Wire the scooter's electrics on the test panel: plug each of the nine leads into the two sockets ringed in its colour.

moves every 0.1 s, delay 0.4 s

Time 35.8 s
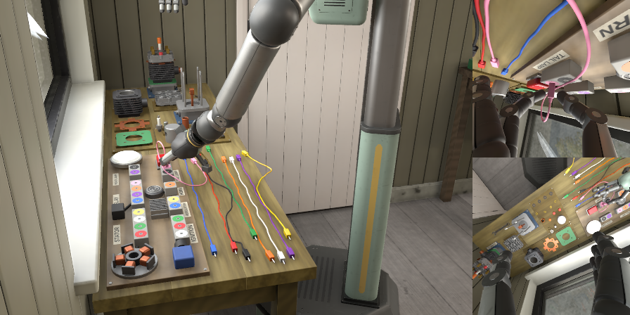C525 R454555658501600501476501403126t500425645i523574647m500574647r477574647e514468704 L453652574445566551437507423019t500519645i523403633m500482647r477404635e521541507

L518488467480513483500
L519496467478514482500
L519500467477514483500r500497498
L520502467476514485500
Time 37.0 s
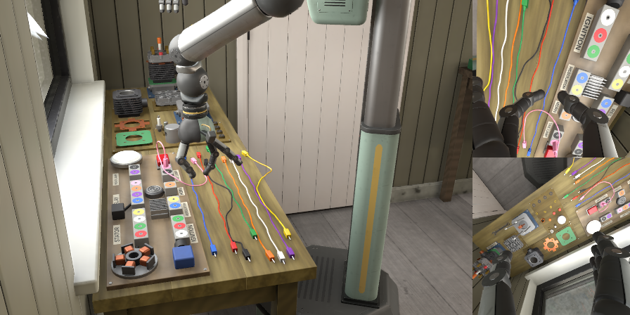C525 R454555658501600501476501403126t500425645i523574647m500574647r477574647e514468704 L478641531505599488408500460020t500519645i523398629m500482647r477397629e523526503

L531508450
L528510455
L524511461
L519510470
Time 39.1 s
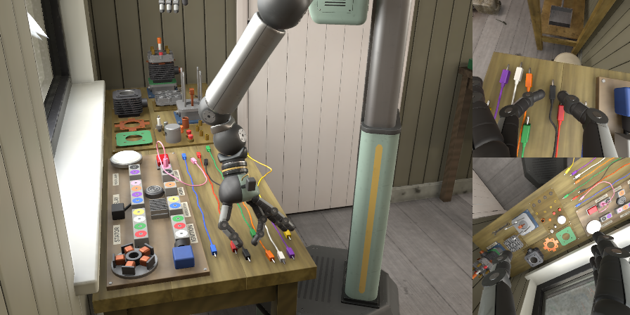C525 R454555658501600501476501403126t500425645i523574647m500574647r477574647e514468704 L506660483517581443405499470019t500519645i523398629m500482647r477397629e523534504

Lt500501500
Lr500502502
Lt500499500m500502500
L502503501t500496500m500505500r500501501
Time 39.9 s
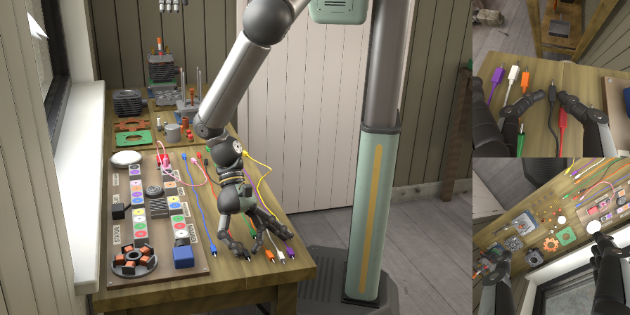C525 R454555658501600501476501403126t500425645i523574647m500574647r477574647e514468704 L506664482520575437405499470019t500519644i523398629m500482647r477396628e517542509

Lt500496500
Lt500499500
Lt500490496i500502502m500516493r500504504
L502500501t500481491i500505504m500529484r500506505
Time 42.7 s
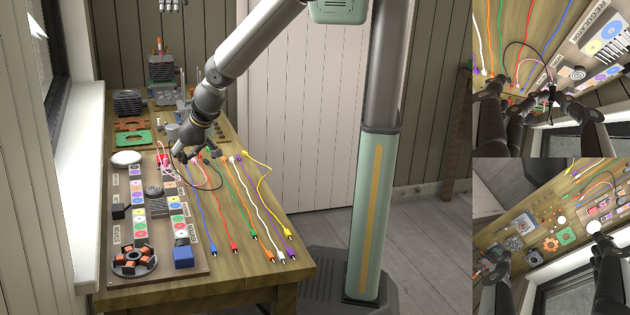C525 R454555658501600501476501403126t500425645i523574647m500574647r477574647e514468704 L466638551466583544423502436005t500513644i523422645m500491646r477420644e536519498

L494523510
L498518504500499502500t500478489i500501500m500535478r500501500
L502512501t500484493i500503501m500527485r500502501
Lt500490496m500519491r500503501
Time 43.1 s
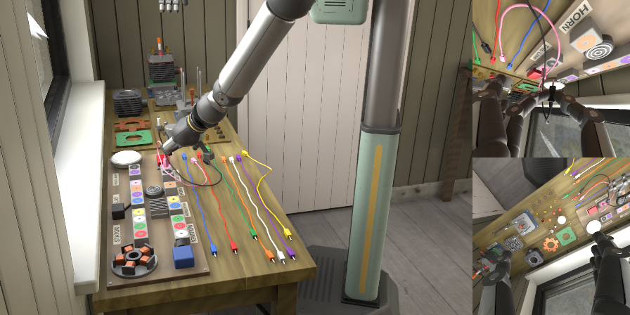C525 R454555658501600501476501403126t500425645i523574647m500574647r477574647e514468704 L455641566447569550434503425005t500513644i523422645m500491646r477420644e528529501

Li500501501r500503501
Lr500502500
Li500499500
hold
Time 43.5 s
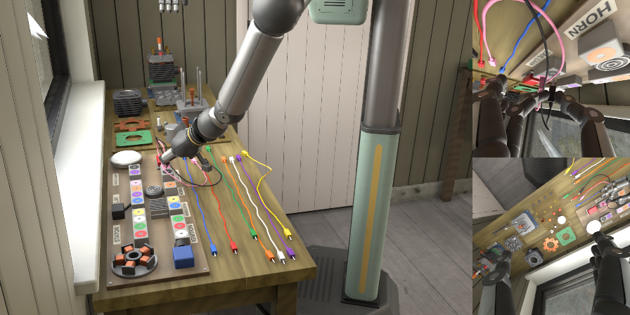C525 R454555658501600501476501403126t500425645i523574647m500574647r477574647e514468704 L453649568443566550436503423005t500513644i523423645m500491646r477421645e522536505

L501499500
hold
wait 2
L501502501502500498500
L500504501503500497500
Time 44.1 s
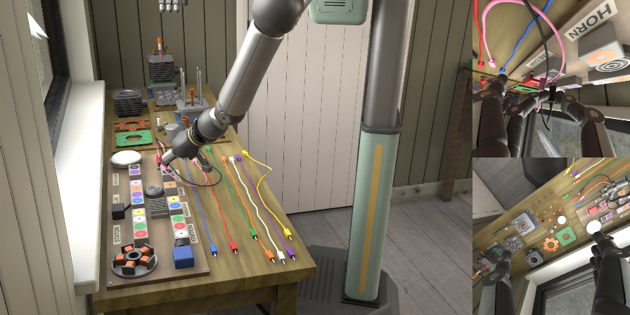C525 R454555658501600501476501403126t500425645i523574647m500574647r477574647e514468704 L453649568443566550436503423006t500514644i523424646m500491647r477424645e522536505

L500503501502500498500
L501501501
L499500500
L497499498
L496498498
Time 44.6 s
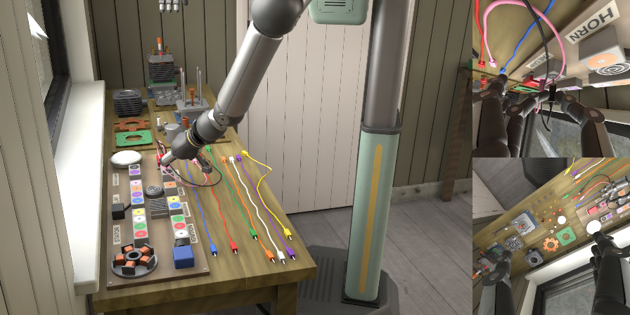C525 R454555658501600501476501403126t500425645i523574647m500574647r477574647e514468704 L453650568445566551436506423006t500514644i523424646m500491647r477424645e522536505

L496498498
hold
hold
L503499502
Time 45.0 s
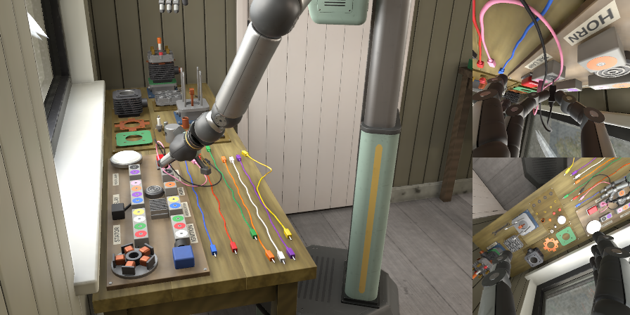C525 R454555658501600501476501403126t500425645i523574647m500574647r477574647e514468704 L452651568445566551436507423006t500514644i523424646m500491647r477424645e521537506

L506498503
L507496504
L507495504
hold
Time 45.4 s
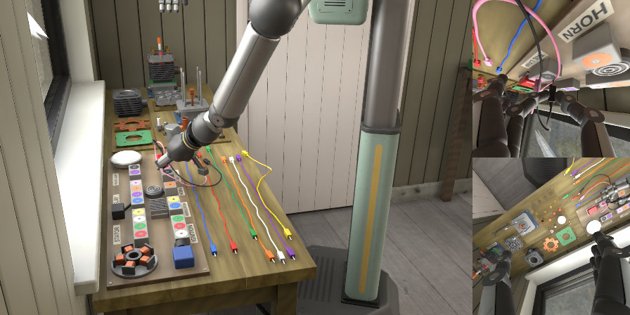C525 R454555658501600501476501403126t500425645i523574647m500574647r477574647e514468704 L451651567445566551436507423006t500514644i523424646m500491647r477424645e521537506

L502498501
hold
hold
hold
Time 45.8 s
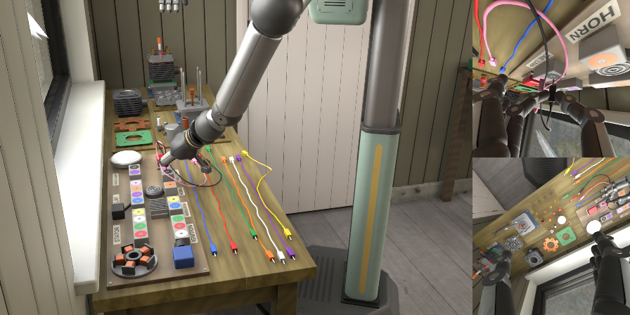C525 R454555658501600501476501403126t500425645i523574647m500574647r477574647e514468704 L453650568445566551436507423006t500514644i523424646m500491647r477424645e522536505

L501500501
L501501501
L502503501
L502504500
L501504500
L501505501
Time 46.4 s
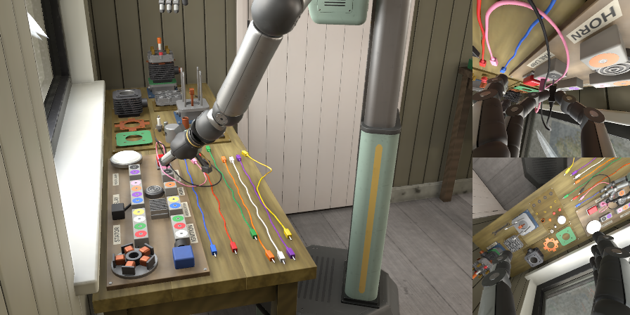C525 R454555658501600501476501403126t500425645i523574647m500574647r477574647e514468704 L453650568445566551436507423006t500514644i523424646m500491647r477424645e522536505

L501505502
L502504501500500500500t500487494i500499499m500521489r500499500
Lt500485493m500525486
Lt500482492m500528484
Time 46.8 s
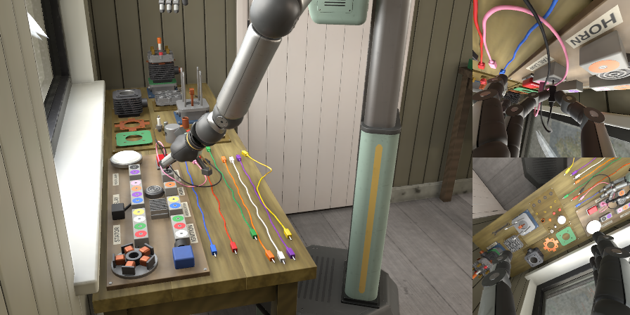C525 R454555658501600501476501403126t500425645i523574647m500574647r477574647e514468704 L453652568445566551436507423006t500514644i523424646m500491647r477424645e521537506

Lt500480491m500531481
Lt500477488m500536476
L501504501t500476487m500537474
L501507501
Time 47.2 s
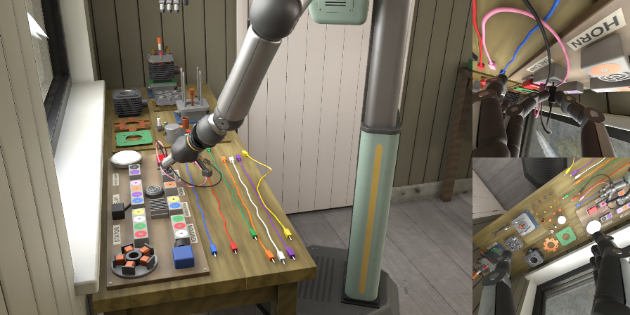C525 R455555658500600501476501403126t500425645i523574647m500574647r477574647e514468704 L453652568445565552436507423005t500514644i523423645m500491646r477422645e521538506

L501509501
L501508501
L502510501
L502512501
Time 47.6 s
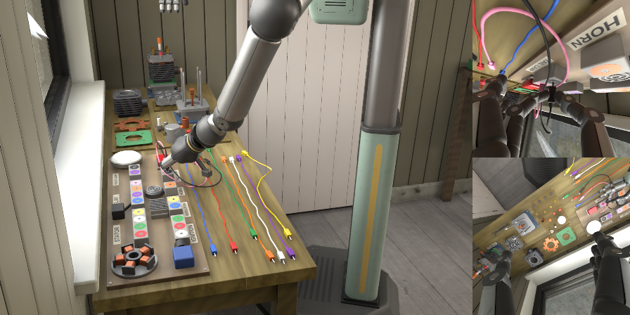C525 R454555658501600501476501403126t500425645i523574647m500574647r477574647e514468704 L453653568445565552436507423005t500513644i523423645m500491646r477422645e521538506

L502514501
L502514501
L502511500
hold
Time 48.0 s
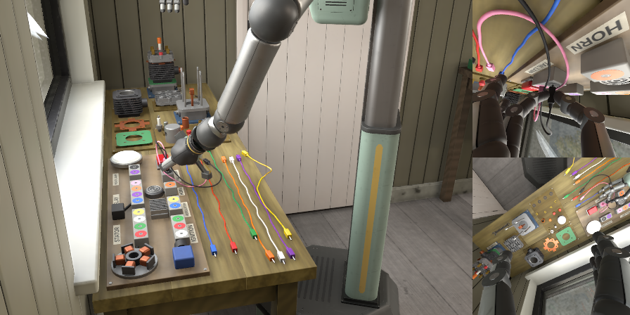C525 R455555658500600501476501403126t500425645i523574647m500574647r477574647e514468704 L453654569444565552436507423004t500512643i523423645m500490646r477422645e520540507

hold
hold
L503505500
L503500500
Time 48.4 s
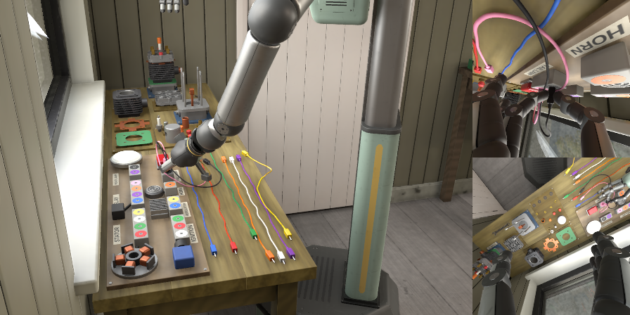C525 R455555658500600501476501403126t500425645i523574647m500574647r477574647e514468703 L452655569444564552436507423004t500512643i523423645m500490646r477422645e519541508

L503498500
L503498500
L503498500
hold
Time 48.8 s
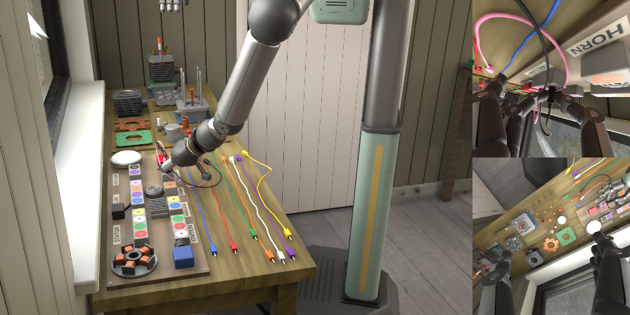C525 R454555658501600501476501403126t500425645i523574647m500574647r477574647e514468703 L453655569445565552436507423005t500512643i523423645m500490646r477422645e519541508

hold
hold
Lm500537476
Lt500483492i500493497m500529484r500493497
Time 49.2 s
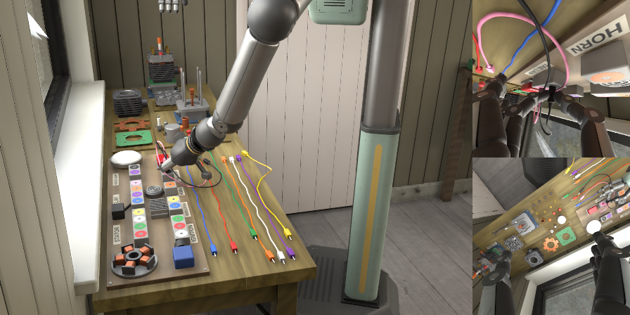C525 R454555658501600501476501403126t500425645i523574647m500574647r477574647e514468704 L453655569445566552436507423005t500513643i523423645m500490646r477422645e520540507

L502499500t500494498i500486493m500511495r500483491
Lt500503501i500481489m500497500r500481489
Lt500504501i500484489m500495500r500481487
Lt500504501i500487490m500495500
L502499500t500503501i500491493r500495495
L502498500t500501501m500499501r500496497
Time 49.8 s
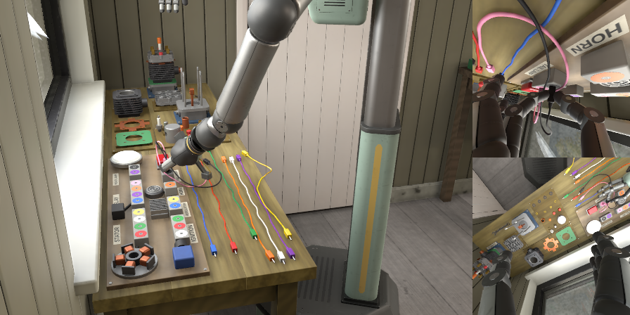C525 R454555658501600501476501403126t500425645i523574647m500574647r477574647e514468704 L453655569445566552436507423006t500513644i523417643m500490646r477416643e520540507

L503495499
L508489494m500501500r500497498
L513481487r500496497
L516473478496502496500r500498498
